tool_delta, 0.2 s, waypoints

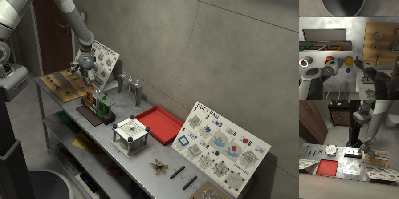R -297 802 1277, 0 100 0, -66 0 75, 30, tips 0 -28 176, 30 122 160, 0 26 178, -30 125 157. Base. Camera 978, 7 57 82, 99 -13 0

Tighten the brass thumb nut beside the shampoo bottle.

R500500500500500447499t500500500i500503497m500500500r500499500 B500500500
